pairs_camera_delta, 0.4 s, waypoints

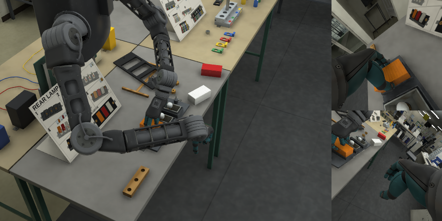R 130 137 1479, 0 74 67, 45 -60 66, 44, tips 15 17 124, 24 75 125, 6 77 125, -10 40 66. L -59 62 1737, -1 74 67, 47 -59 66, 54, tips 15 -10 124, 24 -80 125, 6 -80 126, -10 -43 55. Base. Camera 1280, 0 -74 -67

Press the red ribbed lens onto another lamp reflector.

R: position x=+0 y=+0 z=+0 grip=+1 thumb thumb_x=+0 thumb_y=+0 thumb_z=+0 index index_x=+0 index_y=+0 index_z=+0 ring ring_x=+0 ring_y=+0 ring_z=+0 | L: position x=+13 y=-48 z=-18 rotation rx=-0.1 ry=-6.4 rz=-6.0 grip=+32 thumb thumb_x=+0 thumb_y=+14 thumb_z=+0 index index_x=+0 index_y=-17 index_z=+0 middle middle_x=+0 middle_y=-17 middle_z=+0 ring ring_x=+0 ring_y=+1 ring_z=+5 | base forward=+0 left=+0 turn_left=+0.0
